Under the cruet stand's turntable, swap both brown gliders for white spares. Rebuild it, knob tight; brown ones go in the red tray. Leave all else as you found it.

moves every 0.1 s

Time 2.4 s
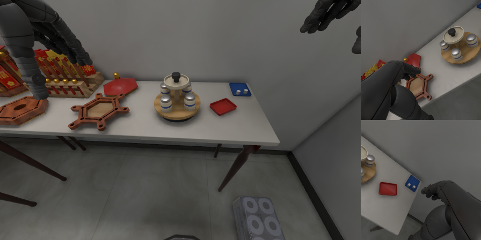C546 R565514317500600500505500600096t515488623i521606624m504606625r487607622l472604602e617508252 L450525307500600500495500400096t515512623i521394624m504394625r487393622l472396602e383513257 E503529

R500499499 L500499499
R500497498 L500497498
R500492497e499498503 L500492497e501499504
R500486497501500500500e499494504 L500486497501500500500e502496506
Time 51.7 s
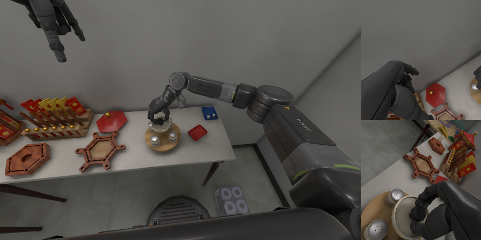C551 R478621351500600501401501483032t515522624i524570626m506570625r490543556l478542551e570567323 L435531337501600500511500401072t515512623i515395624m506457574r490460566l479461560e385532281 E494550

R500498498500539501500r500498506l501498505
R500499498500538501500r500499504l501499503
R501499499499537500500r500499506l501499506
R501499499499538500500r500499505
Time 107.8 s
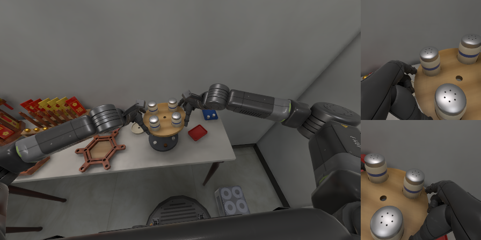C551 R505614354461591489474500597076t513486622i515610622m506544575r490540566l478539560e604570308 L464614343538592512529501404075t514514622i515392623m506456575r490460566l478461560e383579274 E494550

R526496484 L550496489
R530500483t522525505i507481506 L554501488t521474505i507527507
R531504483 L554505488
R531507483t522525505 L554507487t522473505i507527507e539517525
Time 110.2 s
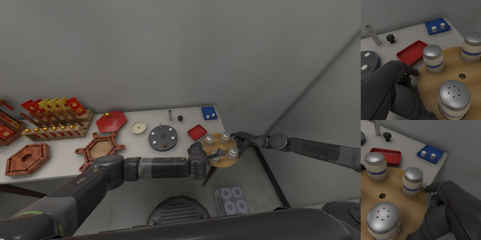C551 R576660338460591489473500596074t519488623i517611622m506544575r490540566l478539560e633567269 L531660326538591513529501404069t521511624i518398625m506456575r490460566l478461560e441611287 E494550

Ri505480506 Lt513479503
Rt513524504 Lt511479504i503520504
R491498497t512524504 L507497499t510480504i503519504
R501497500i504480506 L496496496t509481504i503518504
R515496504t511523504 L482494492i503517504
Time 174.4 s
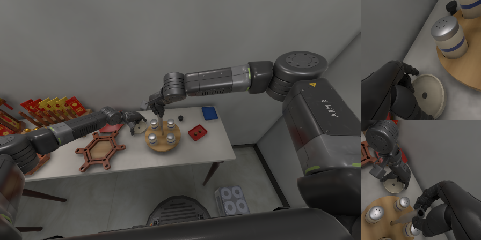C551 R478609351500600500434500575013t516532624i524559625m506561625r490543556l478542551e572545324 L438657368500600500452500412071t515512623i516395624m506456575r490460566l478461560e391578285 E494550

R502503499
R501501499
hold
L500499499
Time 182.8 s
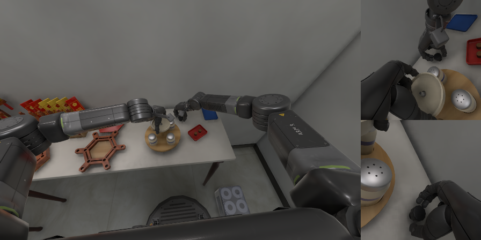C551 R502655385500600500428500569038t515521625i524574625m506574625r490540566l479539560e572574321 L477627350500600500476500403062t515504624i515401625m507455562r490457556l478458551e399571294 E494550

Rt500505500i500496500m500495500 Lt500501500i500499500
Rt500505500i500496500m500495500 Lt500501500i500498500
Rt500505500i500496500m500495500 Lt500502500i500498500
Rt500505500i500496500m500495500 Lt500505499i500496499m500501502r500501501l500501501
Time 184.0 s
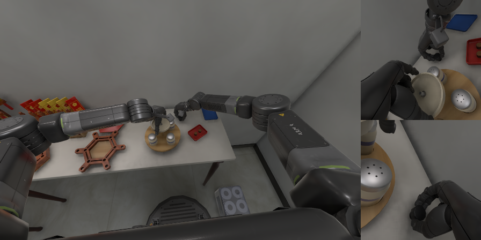C551 R502655385500600500428500569024t515528625i524567625m506568626r490540562l479539556e572574321 L477627350500600500476500403072t515512623i515394624m507456573r490460565l479461559e399571294 E494550

Rt501514496r500500497l500500498 Lr500500501
Rr500500497l500500498 Lm500500501
Rl500500498
Ri499493499m500492497r500501497l500501498
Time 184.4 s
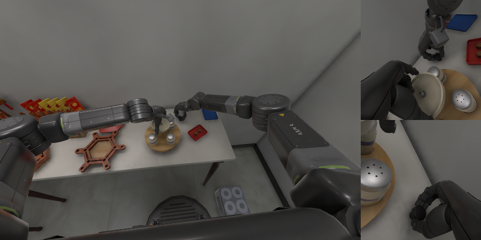C551 R502655385500600500428500569024t516528624i523567625m506567625r491540559l479540553e572574321 L477627350500600500476500403072t515512623i515394624m507456574r490460566l478461560e399571294 E494550

hold
hold
R500494499501497500500t500514496r499501499l500501499 L500491499500501500500
R501489499501494500500e502495501 L500483499500503500500
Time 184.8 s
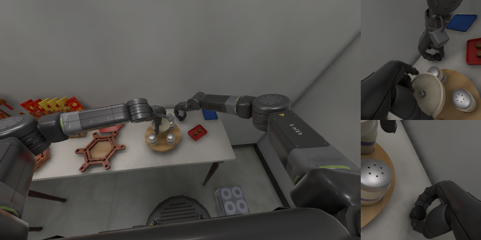C551 R502655385500600500427500568024t515528624i523567625m506567625r490541557l479541552e572573321 L477626350500600500476500403072t515512623i515394624m507456574r490460566l478461560e398570294 E494550

R501482499500490500500e503495501 L497480498500504500500
R500478498500486500500r500502499l500501499e504497500 L492481497500504500500
R499475497500483500500e504498500 L482482493500505500500
R498473496500482500500e502497501 L471482489501506500500
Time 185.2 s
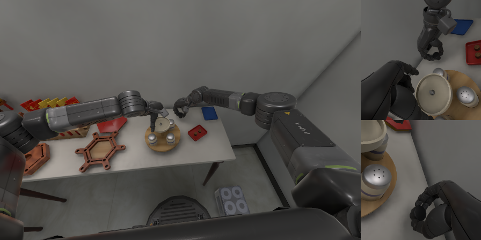C551 R502646384500600500415500552024t515528624i523567625m506567625r490543556l478542551e574571321 L473618349500600500469500405072t515512623i516394624m507456574r490460566l478461560e393565292 E494550

R496473494500482501500e500496501 L461485485500507500500
R494472492500481501500 L454485484500509500500
R494474490500481500500 L451487483500509500500
R493476489500482499500 L451490482500509500500
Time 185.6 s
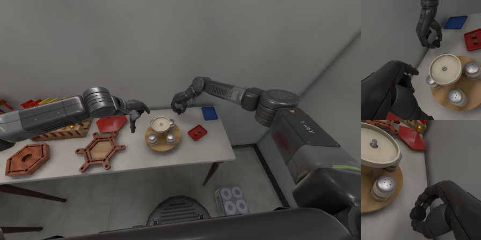C551 R500635382500600500404499527024t515528624i523567625m506567625r490543556l478542550e574569321 L454612343500600501458500409072t515512623i516394624m507456574r490460566l478461560e379560276 E494550

R492476488500482500500 L452492483500509500500
R492477487500482500500 L452494483499509500500
R492479486500482500500 L458497485499508500500
R490480485500482500500 L465500487500507500500
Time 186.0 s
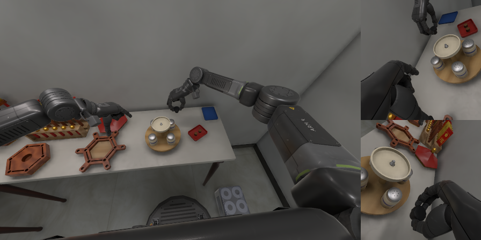C551 R496626377500600501400500500024t515528624i523567625m506567625r490543556l478542550e572567323 L434610336501600500447500415072t515512623i516394624m507456574r490460566l478461560e369557257 E494550

R489481484499482500500 L475504491500505501500
R490482484499482500500 L485506494500504501500
R489483483500482500500e487491503
R489484482500482500500e487489503 L499500499
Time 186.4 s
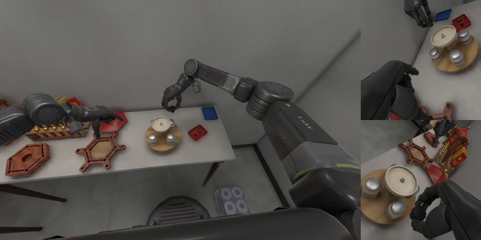C551 R491618370500600500404500473024t515528624i523567625m506567625r490543556l478542550e567564324 L426612333500600500442500419072t515512623i516394624m507456574r490460566l478461560e367556250 E494550

R487485480500482500500 Le500496501
R487487480500482500500
R486489479500482500500
R486492479499482500500
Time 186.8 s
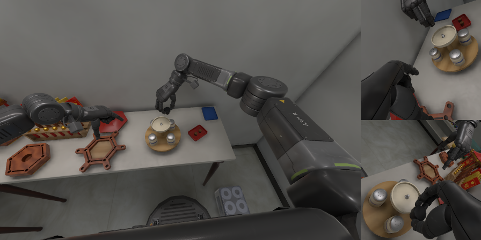C551 R485613361500600501415500448024t515528624i523567625m506567625r490543556l478542550e560561325 L426612333500600500442500419072t515512623i516394624m507456574r490460566l478461560e367555250 E494550

R486494478500482500500
R486498479500482500500 L502499499
R489505482500483500500
R492511486500486500500
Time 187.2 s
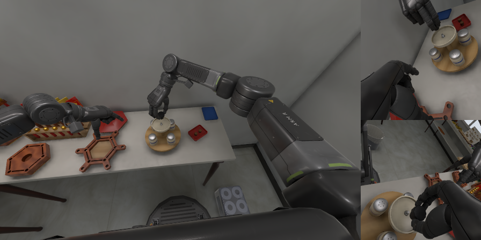C551 R479613353500600500432500427024t515528624i523567625m506567625r490543556l478542550e552561325 L427612333500600500442500419072t515512623i516394624m507456574r490460566l478461560e368555251 E494550

R496511491500490500500
R500508496500493500500
hold
hold
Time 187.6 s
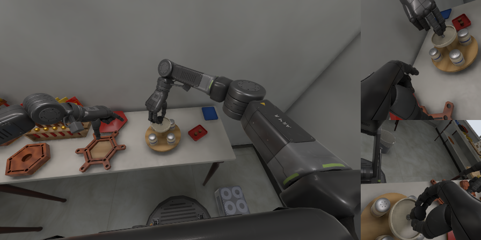C551 R478617351500600500441500420024t515528624i523567625m506567625r490543556l478542550e548563324 L427612333500600500442500419072t515512623i516394624m507456574r490460566l478461560e368555251 E494550

R501499499
hold
Rt499514496i500493498
hold
hold
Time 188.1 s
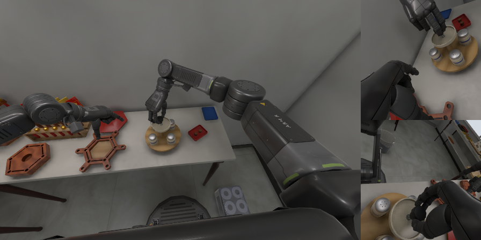C551 R478617351500600500440500420023t514528624i524566625m506567625r490543556l478542550e548563324 L427612333500600500442500419072t515512623i516394624m507456574r490460566l478461560e368555251 E494550

R502499499 L502499499
hold
hold
Rt502514496
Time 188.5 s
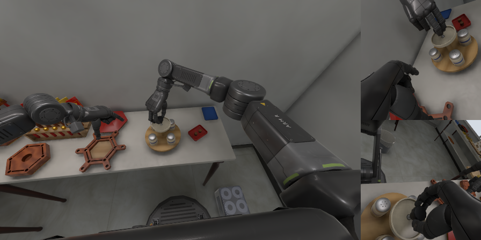C551 R478617351500600500440500420023t513528624i524566625m506567625r490543556l478542550e548563324 L427612333500600500442500419072t515512623i516394624m507456574r490460566l478461560e368555251 E494550

hold
hold
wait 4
R501500499
R502502499
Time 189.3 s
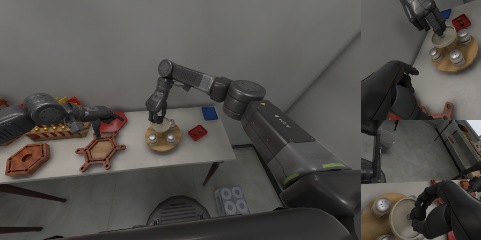C551 R478617351500600500440500420023t514528624i524566625m506567625r490543556l478542550e548563324 L427612333500600500442500419072t515512623i516394624m507456574r490460566l478461560e368555251 E494550

R503504499
R503505499
R501504499
R501502499t503514497i498494498
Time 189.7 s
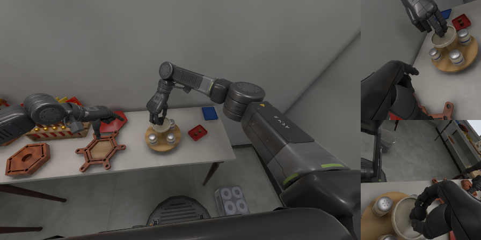C551 R478620351500600500440500420023t514528624i524566625m506567625r490543556l478542550e548565324 L427612333500600500442500419072t515512623i516394624m507456574r490460566l478461560e368555251 E494550

hold
hold
hold
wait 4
R501498500500511500500
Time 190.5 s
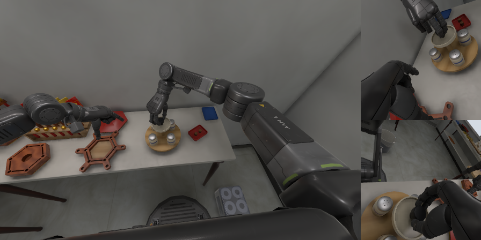C551 R478620351500600500440500420024t515528625i523567625m506567625r490543556l478542550e548565324 L427612333500600500442500419072t515512623i516394624m507456574r490460566l478461560e368555251 E494550

R501498500500524500500e527499503
R502498499500537500500
R502498499500547500500t500514496m500493498
R501498500500547501500e542488498
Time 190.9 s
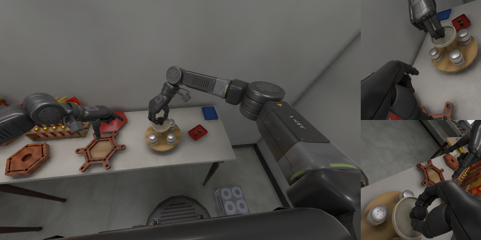C551 R478620351501600500409501459024t515528625i523567625m506567625r490543556l478542550e564565324 L427612333500600500442500419072t515512623i516394624m507456574r490460566l478461560e368555251 E494550

R501498500501543501500e531477499
R501499500501540500500
R501499500500537501500
R501499500500532501500
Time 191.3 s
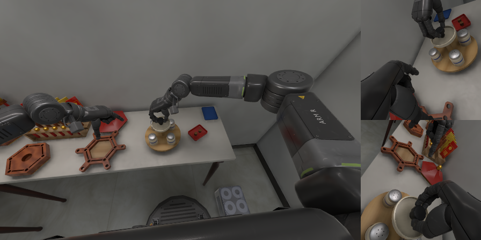C551 R478620351500600500401500517024t515528625i523567625m506567626r490543556l478542550e574555324 L427612333500600500442500419072t515512623i516394624m507456574r490460566l478461560e367555251 E494550

R501499500500531500500e501490500
R501499500500535500500e499508500
R501499500500538500500
R501499501500541500500
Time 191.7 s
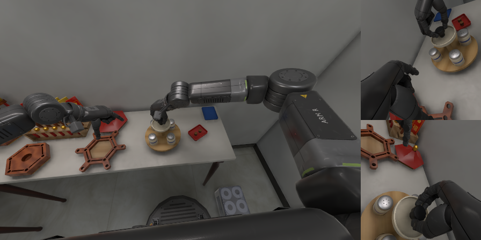C551 R478620350500600500422501563024t515528625i523567625m506567626r490543556l478542550e574555324 L427612333500600500442500419072t515512623i516394624m507456574r490460566l478461560e367555251 E494550

R501499501500547500500
R501499501501553500500
R501499501501554500500
R502499501500553500500e454510500
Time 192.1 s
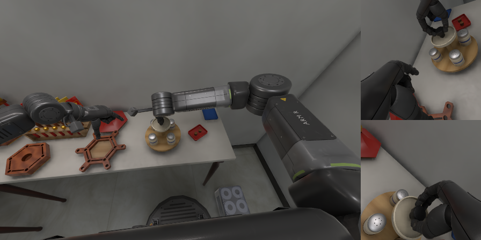C551 R478620351500600500485500599024t515527625i523566625m506567625r490543556l478542550e561560325 L427612333500600500442500419072t515512623i516394624m507456574r490460566l478461560e368555251 E494550

R502499501500553500500
R502499501500554499500e450510494
R502499500500554499500
R502499500500553499500e453503490
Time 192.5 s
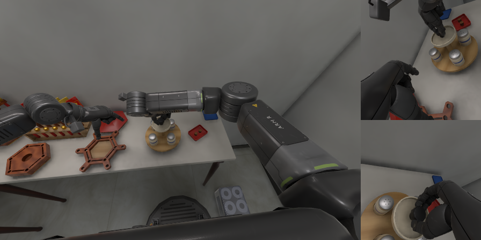C551 R478620351500600500560500580024t515527625i523566625m506566625r490543556l478542550e542565323 L427612333500600500442500419072t515512623i516394624m507456574r490460566l478461560e368555251 E494550

R502500500500554500500e454494489
R502499499500550500500e460489488
R502499499500540500500e467487489
R502499499500528500500e475489492
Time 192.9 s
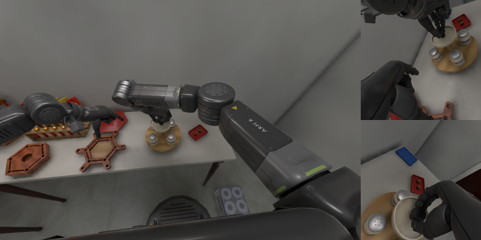C551 R478620351500600500598500521024t514527625i523566625m506566625r490543556l478542550e526561318 L427612333500600500442500419072t515512623i516394624m507456574r490460566l478461560e368555251 E494550

R501499499500514500500
hold
hold
hold
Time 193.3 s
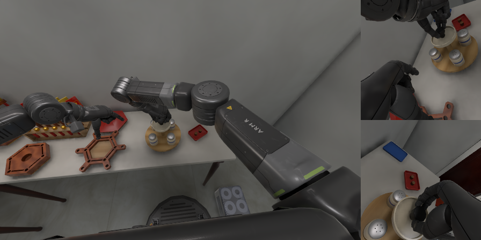C551 R478620351500600500600500509024t514527625i523566625m506566625r490543556l478542550e522560317 L427612333500600500442500419072t515512623i516394624m507456574r490460566l478461560e368555251 E494550

hold
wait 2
R502499499500499501500t501511497i500496499m500496498
R502499499500496500500t500503500i500499500m500499500
R502499499500487500500t500499500i500501500m500501500
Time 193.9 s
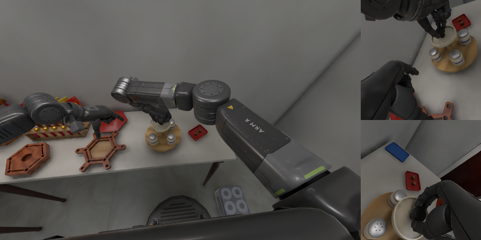C551 R478620351500600500599500514025t514526625i523566625m506567626r490543556l478542550e523560317 L427612333500600500442500419072t515512623i516394624m507456574r490460566l478461560e368555251 E494550

R501499499500477500500t500499500i500501500m500501500
R502500499500464500500t499498500i500502500m500502500
R502500499500453500500t499498500i500503500m500503500e533497512
R502499499500449500500t499494499i500506500m500505500r500499502l500499501e540505511
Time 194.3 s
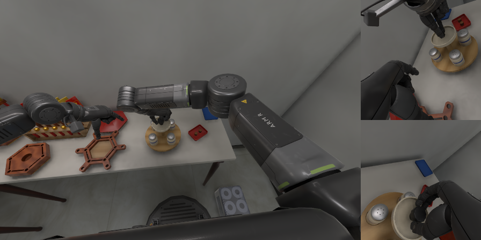C551 R478620351500600500575500567031t514523625i523569625m506570626r490543556l478542550e534558321 L427612333500600500442500419072t515512623i516394624m507456574r490460566l478461560e368555251 E494550

R501498499500448500500t500495499i500504500r500498504l500499503
R501498499500448500500t501498500r500497505l501498506e544499508
R501499498500448500500t501500500r500499506l500499504
R501499498500448501500
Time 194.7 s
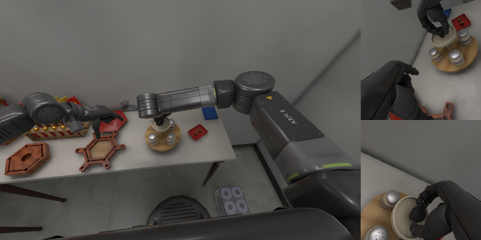C551 R478620351500600500506500600037t515520624i523572625m506573626r490540562l478540556e552558325 L427611333500600500442500419072t515512623i516394624m507456574r490460566l478461560e368555251 E494550

R501498499500447501500t500501500r500500504l500500502
R501499499500448500500r500500502e539490498
R501499500500449500500r500500502
R501498500499455501500l500500502
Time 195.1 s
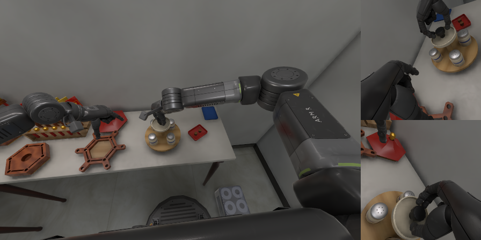C551 R478620351501600500435500576037t515521624i523572625m506573626r490541565l478540557e569554325 L427611333500600500442500419072t515512623i516394624m507456574r490460566l478461560e367555251 E494550

R501499500499461501500
R501499500500464500500
R501499500500466500500l501499501
R501498501500467501500
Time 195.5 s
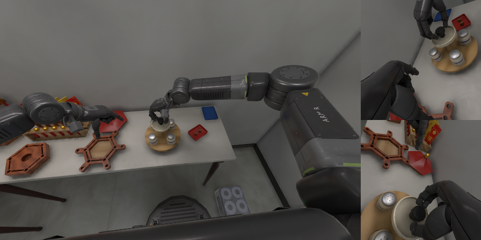C551 R478620351501600500405501533037t515521624i523572625m506573626r490541566l478539559e574553324 L427612333500600500442500419072t515512623i516394624m507456574r490460566l478461560e367555251 E494550

R501498500500467501500
R501499500500464500500e490530499
R501499499500461500500e482537498
R501500499500458500500t500505500i500497501m501495500
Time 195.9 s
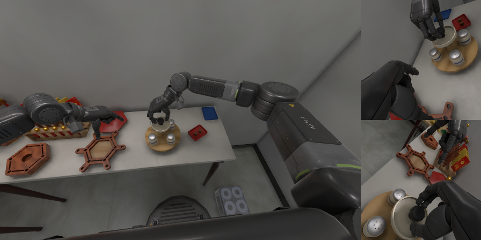C551 R478620351500600500402500479036t515521624i523572625m506573626r490541566l479539560e570564323 L427612333500600500442500419072t515512623i516394624m507456574r490460566l478461560e367555251 E494550

R501500499500453500500
R500499498500452500500t500505500i500496500m500495500
R501498498501461501500t500505500i500494500m500495500
R501498499501477500500t500502499i500497499m500498499
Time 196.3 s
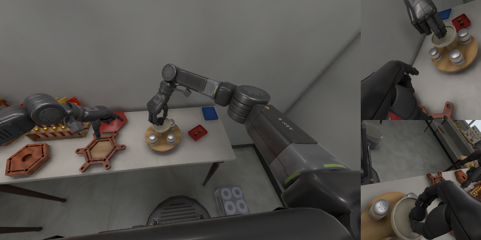C551 R478620351499600500432499427026t516525625i524567626m506567626r490541566l479539560e553568323 L427612333500600500442500419072t515512623i516394624m507456574r490460566l478461560e368555250 E494550

R502498500501501500500t500508498i500496499m500497498r500500499l500500499
R502499500501523499500t500513496i499495498m500495497r500500497l501500497e526500501
R502499500500540500500t500515496
R502499500500547500500i499494499m499494499r500500497l501500497e546496498
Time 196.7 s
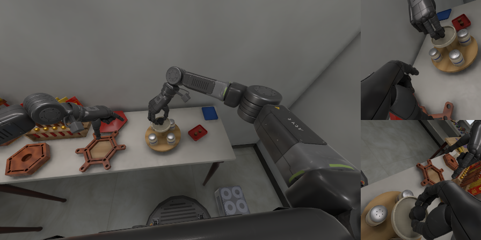C551 R478620351500600500409500458024t515528624i524567625m507567624r490540563l479539557e561568324 L427612333500600500442500419072t515512623i516394624m507456574r490460566l478461560e367555251 E494550

R501499499500546501500m499493498r500500497l500500497
R501499499500543500500t502512497
R501499499500539500500i499493498r500500497l500500498
R501499499500537500500l500501498
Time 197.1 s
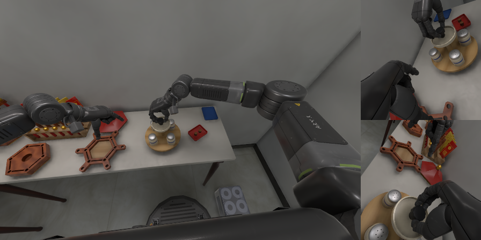C551 R478620351500600500402500518024t515527624i524566625m506566625r490540560l479539554e574563323 L427612333500600500442500419072t515512623i516394624m507456574r490460566l478461560e367555251 E494550

R501499499500537500500r500501497
R501499499500537500500e498497501
R501499499500538500500l500501498
R501499499500541500500r499501498
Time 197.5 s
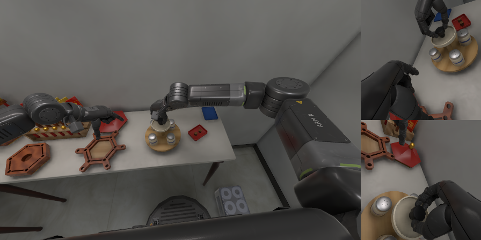C551 R478620351500600500427500568024t515527624i524566625m506566625r490541557l479541552e575561323 L427612333500600500442500419072t515512623i516394624m507456574r490460566l478461560e367555251 E494550

R501499500500546500500
R501499500500550500500
R500499500500552500500e459508503
R500499500500553500500
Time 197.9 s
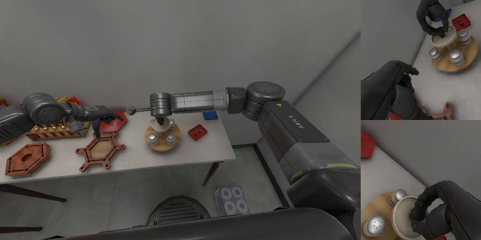C551 R478620351499600500491500600024t514527624i524566625m506565625r490542556l478541551e562565324 L427612333500600500442500419072t515512623i516394624m507456574r490460566l478461560e367555251 E494550

R501499500500553500500
R501499500500553499500e450509494
R501500500500553499500t503514497i499495499r500501500l500501500e451499493
R501500499500553499500e452490492
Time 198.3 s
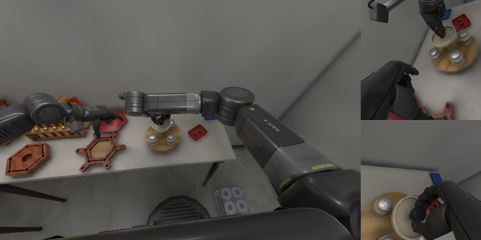C551 R478620351499600500564500577024t514526624i523566625m506565624r490542556l478541551e542568322 L427612333500600500442500419072t515512623i516394624m507456574r490460566l478461560e368555251 E494550

R501499500499552500500e455487491
R501500500499551500500e458484489
R501499500500541500500e466485490
R501499500500529500500e475489492
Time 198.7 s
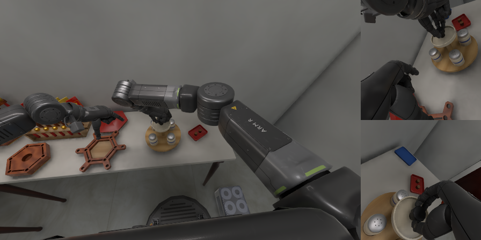C551 R478620351500600501598500521024t514527624i523566625m506566625r490543556l478542551e526562318 L427612333500600500442500419072t515512623i516394624m507456574r490460566l478461560e368555251 E494550

R501499500499515500500
hold
hold
R501499500500500501500
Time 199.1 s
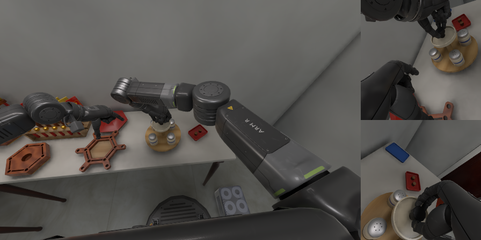C551 R478620351501600500599499513024t514527624i523566625m506566625r490543556l478542551e523560317 L427612333500600500442500419072t515512623i516394624m507456574r490460566l478461560e368555251 E494550

Rt505513496i499494498
hold
hold
R501499500
